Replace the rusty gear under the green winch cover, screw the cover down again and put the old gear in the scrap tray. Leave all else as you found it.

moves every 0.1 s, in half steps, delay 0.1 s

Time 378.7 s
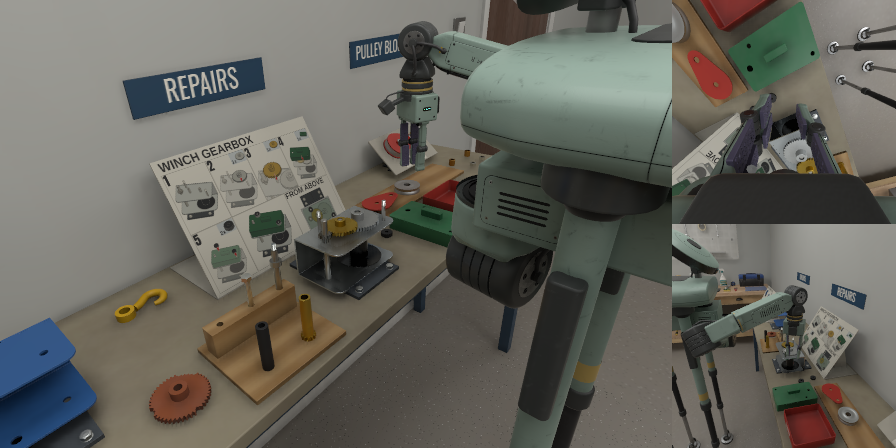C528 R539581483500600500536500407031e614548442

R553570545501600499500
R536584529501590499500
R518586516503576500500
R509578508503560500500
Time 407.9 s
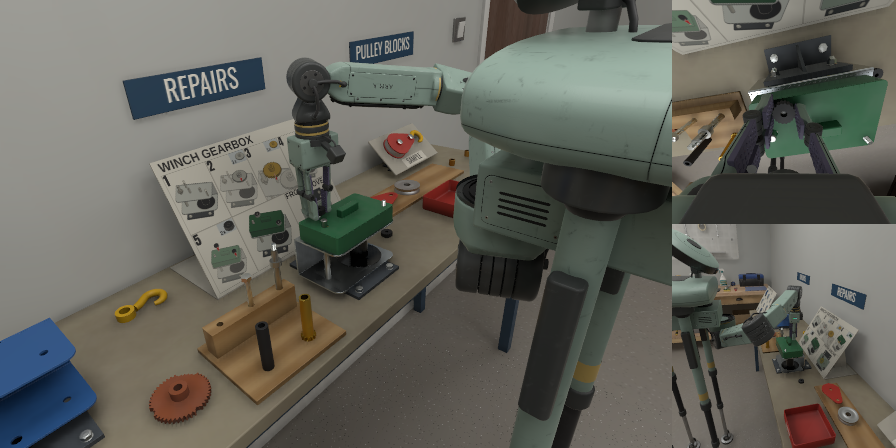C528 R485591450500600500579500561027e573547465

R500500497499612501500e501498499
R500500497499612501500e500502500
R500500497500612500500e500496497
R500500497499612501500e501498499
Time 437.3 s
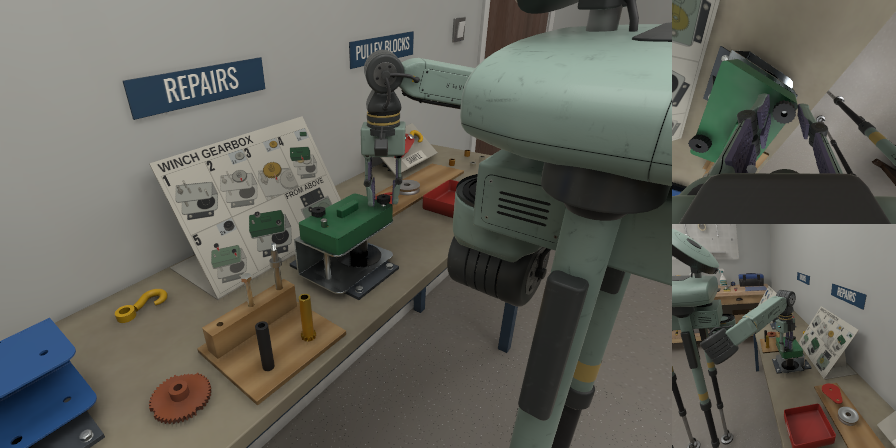C528 R519591460500600500600500495036e606554453

R500500500500384500500e500504503
R500500500501386499500e497508506
R500500500501386499500e497508506
R500500500500392500487e496512507
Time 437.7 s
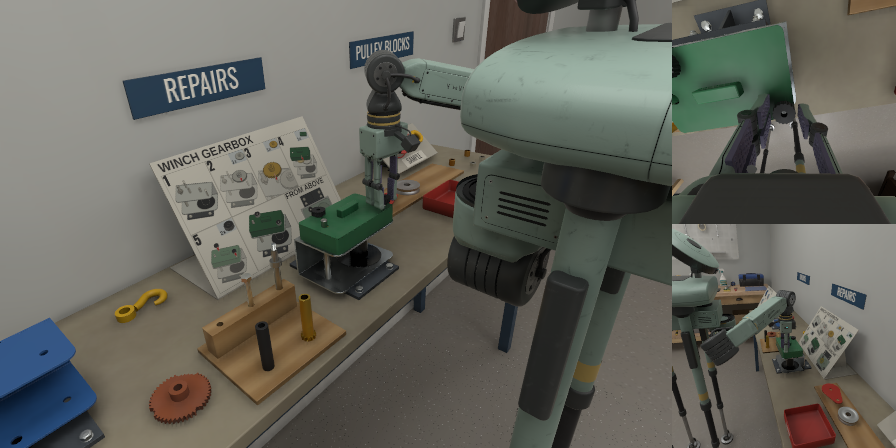C528 R519591460500600501572500570036e606555453

R500500500500428500500
R500502500500478500500
R500500500500538500500e505476486
R499500499500588500500
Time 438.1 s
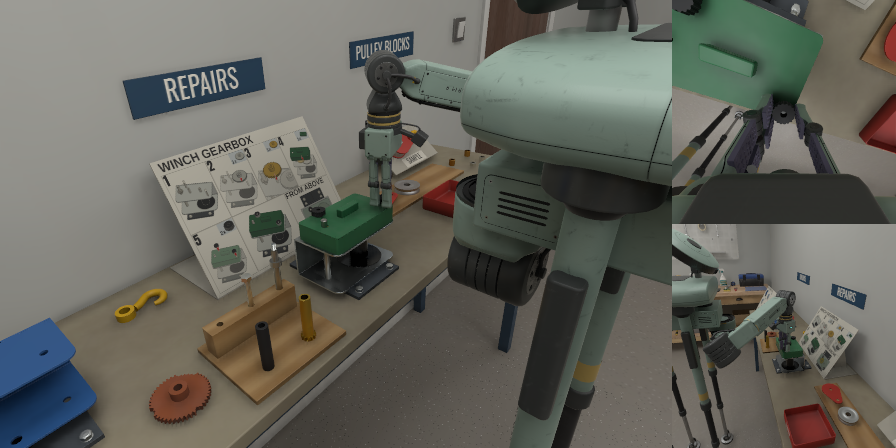C528 R519591460499600500540500591027e605557454

R499500499500612500500
R500500500499616501500e504462474
R500500500499616501500e501490493
R499500499499616501500e500504503
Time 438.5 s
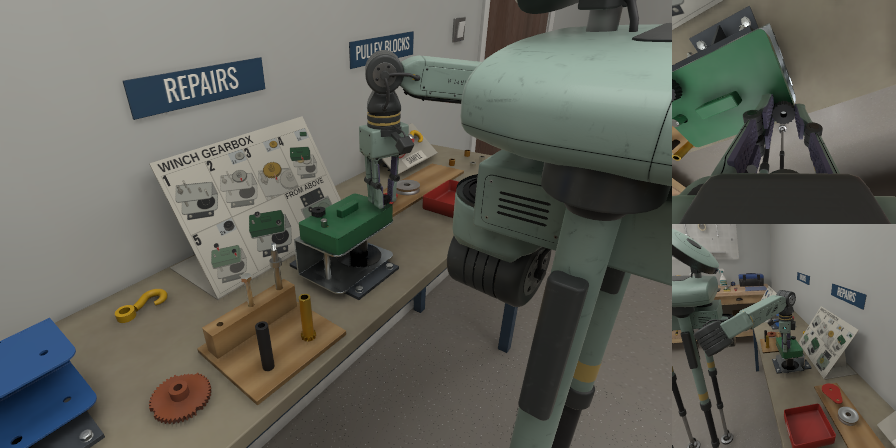C528 R519591460500600501589500546026e607548448

R499500499499614501500e500502500
R499500499499616501500e501500499
R499500499500616500500e500504503
R499500499500618500500e500504503
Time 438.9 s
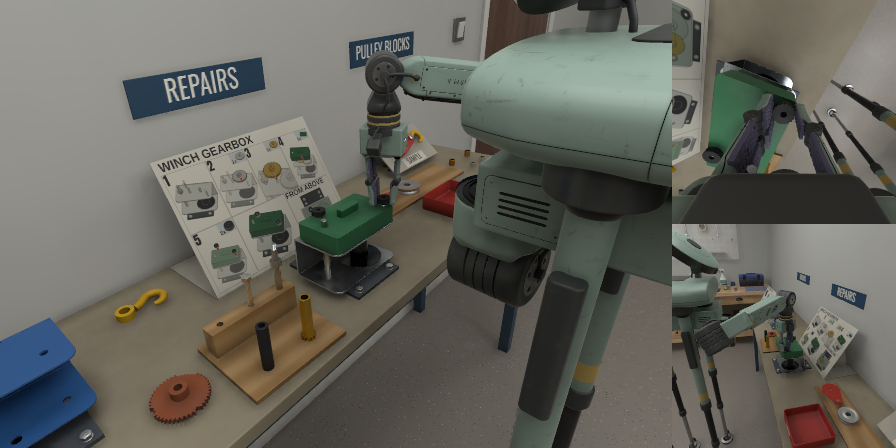C528 R519591460500600500590500456026e607547448

R499500501500616503500e501500499
R499500501500616503500e503498497
R499500501501614501500e500504503
R499500501500616500500e500506503
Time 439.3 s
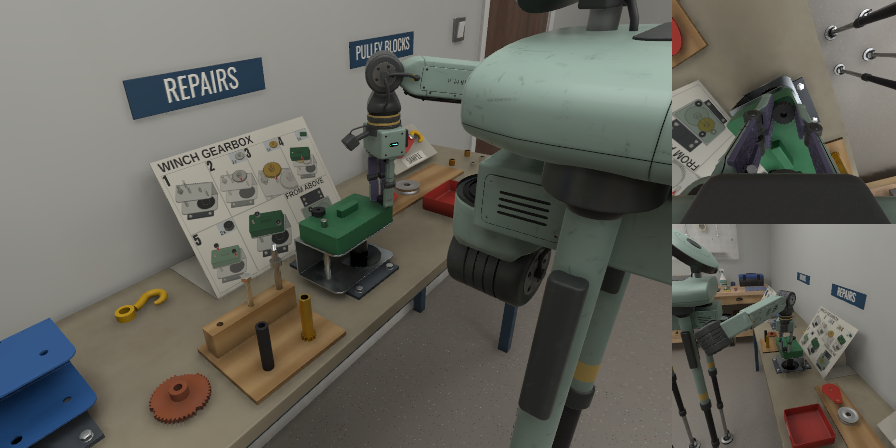C528 R519591459500600500527500404026e607547448

R499500501500616500500e501498499
R500500500501616501500e503498497
R500500500501614501500e501504501
R500500500500614500500e500504503
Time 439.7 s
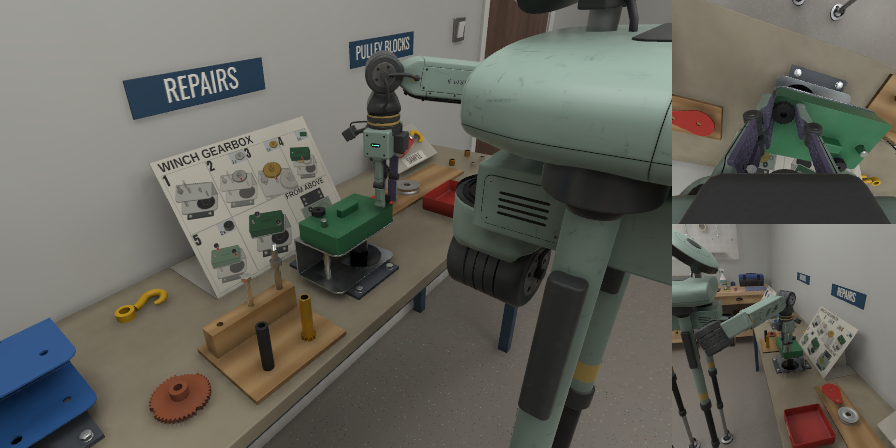C528 R519591459500600500448500415026e607547448

R500500500500618500500e499498499
R500500500500618500500e500496497
R500500500500616500500e501502501
R500500500500608500500e501500501
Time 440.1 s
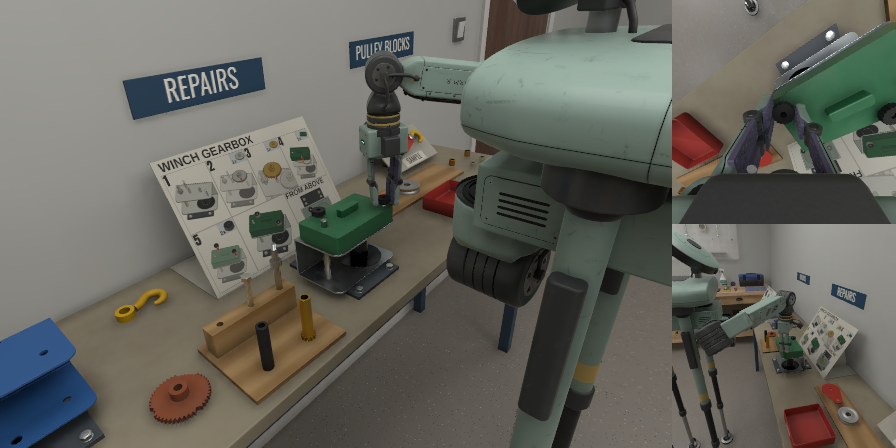C528 R519591460500600500402500481026e607548448

R500500500500570500500
Re501500499
hold
hold
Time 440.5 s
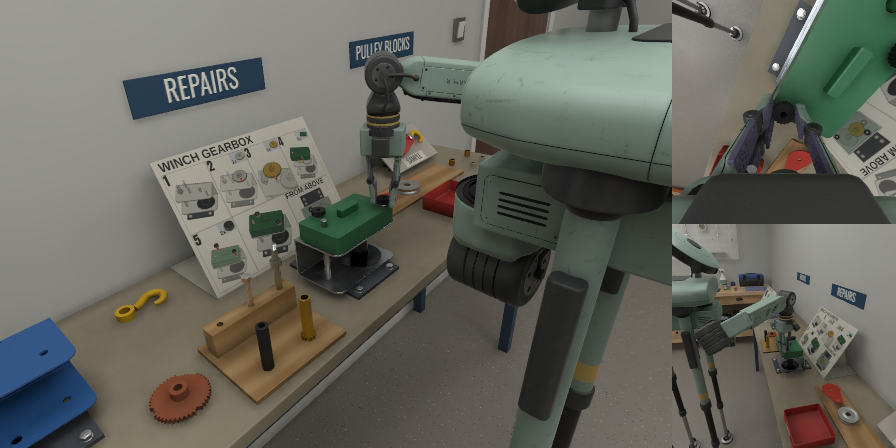C528 R519591460500600500403500522026e607547448

R500500500500498500510
R500500500500490500509
R500498500500452500500
R500500500500410500500
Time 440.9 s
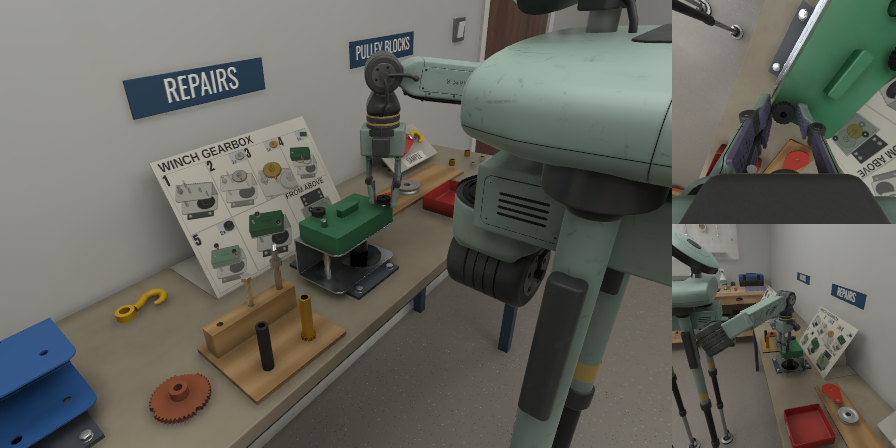C528 R519591460500600500401500516036e607548449

R500500500500388500500e497534521
R500500500500388500500e500510506
R500500500500388500500e499502501
R500502500500386500500e499504501
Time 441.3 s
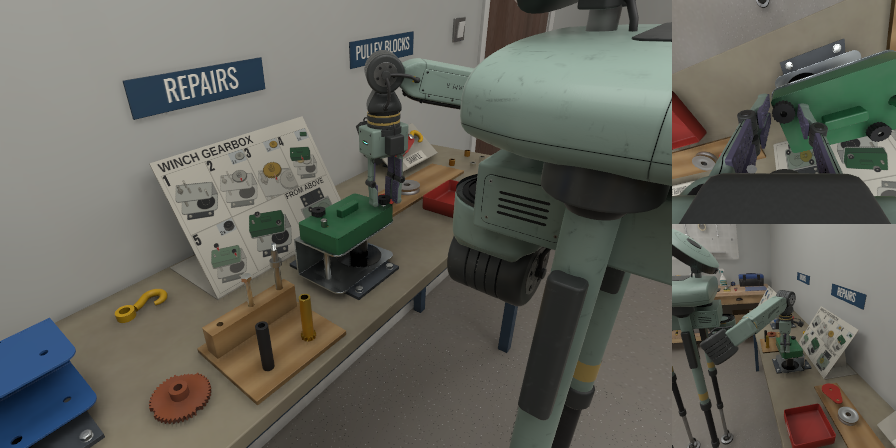C528 R519591460499600500413500451036e606554453

R500500500501386499500e501496499
R500500500501384499500e503494497
R500500500500386500500e501498499
R500500500500386500500e500502500
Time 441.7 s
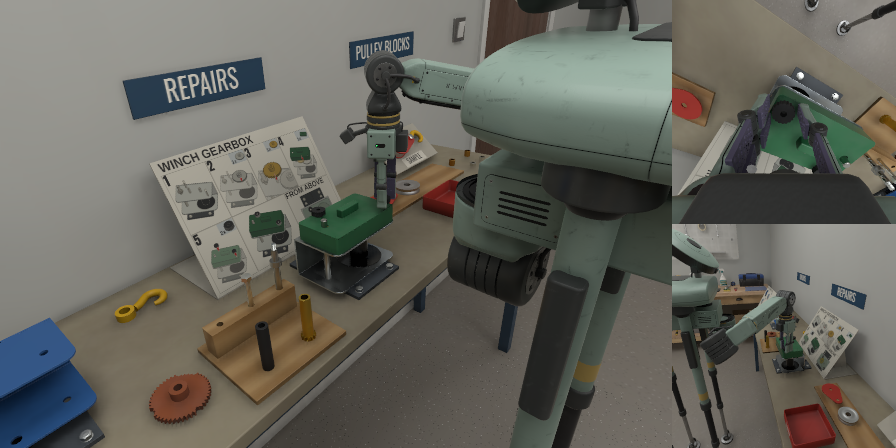C528 R519591459500600501487501401036e606554453

R500498500500386500500e500496497
R500500500500386500500e501494496
R501500501501386499500e499506504
R501500501501386499500e499506504
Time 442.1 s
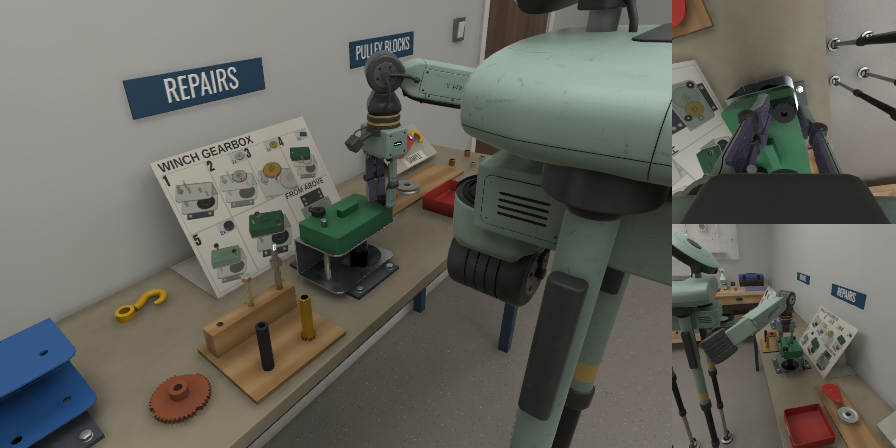C528 R519591460499600500565501424036e606554452

R500500500500386500500e500500500
R499500499500384500500e499498499
R500500500500386500500e497500500
R500500500501384499500e499496499
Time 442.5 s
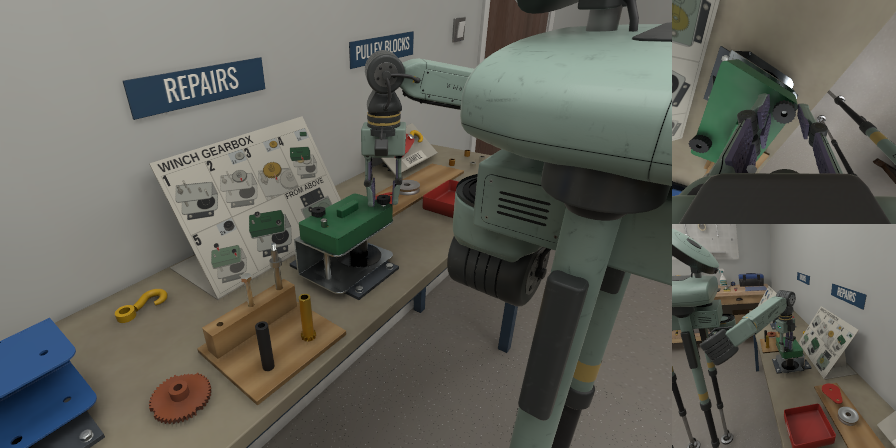C528 R519591459499600500600501496036e606554453

R500500500501388499500e500494497
R500500500500384500500e499506504
R500500500500388500500e500506503
R500500500500392500487e496516510
